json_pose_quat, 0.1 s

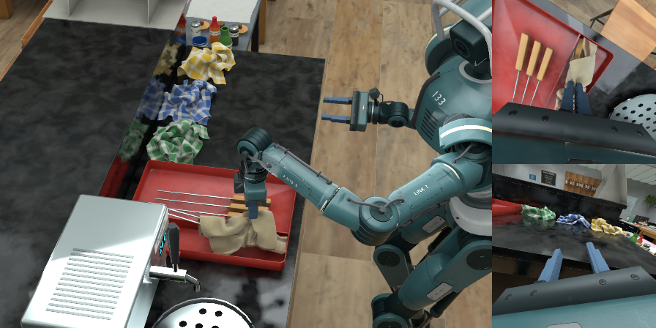R 393 -189 32, 100 1 -2, 2 -91 42, 47. L 532 355 122, 0 0 -100, -25 97 0, 4. Base. Camera 372 1545 1359, 11 -73 -67, -99 -16 1
{"right": {"position": [0.393, -0.189, 0.032], "rotation": [0.147, 0.696, 0.156, 0.685], "gripper": 0.047}, "left": {"position": [0.532, 0.355, 0.122], "rotation": [0.002, -0.124, 0.992, -0.002], "gripper": 0.004}, "base": [0.000, 0.000, 0.000]}

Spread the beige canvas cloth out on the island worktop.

{"right": {"position": [0.393, -0.189, 0.031], "rotation": [0.147, 0.697, 0.156, 0.685]}, "left": {"position": [0.539, 0.355, 0.129], "rotation": [0.015, -0.119, 0.993, 0.000], "gripper": 0.006}}
